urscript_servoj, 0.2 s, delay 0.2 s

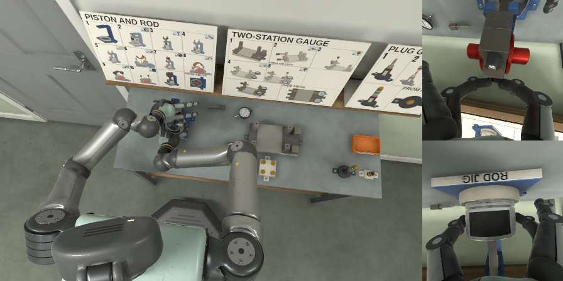R joints 64 5 -121 88 -5 -82 36, 561 59 57, 87 0 -50, 0 100 0, 77, tips 0 -52 145, 23 78 145, 0 43 145, -23 77 145. L joints 33 21 -37 113 -67 -73 18, 600 51 217, 70 -16 -70, 14 99 -9, 8, tips 0 17 129, 23 -102 130, 0 -9 131, -23 -102 130. Torso joints 848. Base. Camera 156 -157 1307, 27 3 -96, 12 -99 0
servoj([1.1160, 0.0814, -2.1171, 1.5293, -0.0830, -1.4315, 0.6251]) # right
rq_move(99) # right
set_thumb([0.000, -0.052, 0.145]) # right
set_index([0.023, 0.078, 0.145]) # right
set_middle([0.000, 0.043, 0.145]) # right
set_ring([-0.023, 0.077, 0.145]) # right
servoj([0.5708, 0.3722, -0.6508, 1.9670, -1.1761, -1.2736, 0.3068]) # left
rq_move(238) # left
set_thumb([0.000, 0.017, 0.129]) # left
set_index([0.023, -0.102, 0.130]) # left
set_middle([0.000, -0.009, 0.131]) # left
set_ring([-0.023, -0.102, 0.130]) # left
set_torso([0.848])
set_base([0.000, 0.000, 0.0000])

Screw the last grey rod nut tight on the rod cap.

servoj([1.1159, 0.0819, -2.1163, 1.5297, -0.0833, -1.4311, 0.6247]) # right
rq_move(130) # right
set_thumb([0.000, -0.038, 0.145]) # right
set_middle([0.000, 0.023, 0.142]) # right
set_ring([-0.023, 0.078, 0.145]) # right
servoj([0.6388, 0.5727, -0.6248, 1.8804, -1.1266, -0.6130, -0.1547]) # left
rq_move(255) # left
set_thumb([0.000, 0.012, 0.127]) # left
set_index([0.023, -0.093, 0.137]) # left
set_middle([0.000, -0.001, 0.126]) # left
set_ring([-0.023, -0.092, 0.138]) # left
set_base([0.000, 0.000, 0.0003])
